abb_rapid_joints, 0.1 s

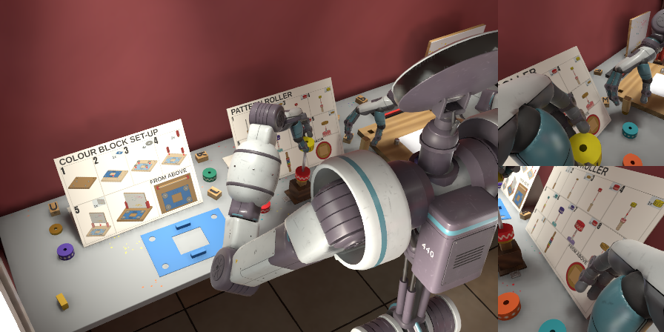R joints 57 58 -68 81 115 -53 -35, 638 -308 115, -29 31 -91, 70 71 1, 68, tips 21 14 153, 34 102 155, 9 102 155. L joints 31 20 -25 116 50 -81 22, 571 -25 251, -20 -42 -89, -87 49 -4, 41, tips 22 -26 153, 34 -88 155, 9 -87 154. Torso joints 569. Base. Camera -611 717 1467, 65 -30 -70, -40 -92 2
T_ROB_R: MoveAbsJ [57.0,57.8,-67.8,81.5,115.1,-53.2,-35.0], vmax, fine, tool0;
T_ROB_R: g_MoveTo 67.8;
T_ROB_R: Set_thumb [20.9,13.9,153.1];
T_ROB_R: Set_index [33.8,102.1,154.6];
T_ROB_R: Set_middle [9.1,102.1,154.7];
T_ROB_L: MoveAbsJ [31.0,20.0,-25.3,115.6,49.7,-81.5,22.2], vmax, fine, tool0;
T_ROB_L: g_MoveTo 41.0;
T_ROB_L: Set_thumb [22.4,-26.3,153.4];
T_ROB_L: Set_index [34.0,-88.1,154.8];
T_ROB_L: Set_middle [9.1,-87.3,154.3];
Set_torso [568.9];
Set_base [0.0,0.0,0.0];

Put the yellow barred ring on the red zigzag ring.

T_ROB_R: Set_thumb [20.9,13.7,153.1];
T_ROB_R: Set_index [33.7,102.5,154.6];
T_ROB_R: Set_middle [9.0,101.9,154.7];
T_ROB_L: MoveAbsJ [30.5,20.1,-25.4,115.4,49.5,-81.0,21.9], vmax, fine, tool0;
T_ROB_L: g_MoveTo 26.3;
T_ROB_L: Set_thumb [23.6,-44.3,149.7];
T_ROB_L: Set_index [32.6,-78.1,152.8];
T_ROB_L: Set_middle [8.8,-79.3,151.4];
Set_base [0.0,0.1,0.0];
